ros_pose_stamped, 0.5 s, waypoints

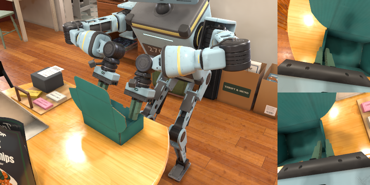R 544 -54 95, 47 -6 -88, -5 -100 4, 14. L 564 148 93, 45 2 -89, -5 -100 -5, 9. Base. Camera 1184 651 690, -68 -52 -52, -61 80 0
right_pose: {position: {x: 0.5439, y: -0.0536, z: 0.0947}, orientation: {x: 0.970, y: -0.018, z: 0.240, w: 0.026}}
right_gripper: {position: 0.0138}
left_pose: {position: {x: 0.5638, y: 0.1482, z: 0.0928}, orientation: {x: -0.972, y: 0.030, z: -0.233, w: 0.018}}
left_gripper: {position: 0.0091}
base: {forward: 0.0000, left: 0.0000, turn_left: 0.000}

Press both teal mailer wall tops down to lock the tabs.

right_pose: {position: {x: 0.5452, y: -0.0535, z: 0.0853}, orientation: {x: 0.970, y: -0.018, z: 0.240, w: 0.026}}
right_gripper: {position: 0.0002}
left_pose: {position: {x: 0.5654, y: 0.1481, z: 0.0838}, orientation: {x: -0.972, y: 0.030, z: -0.234, w: 0.019}}
left_gripper: {position: 0.0002}
base: {forward: -0.0002, left: -0.0001, turn_left: 0.000}
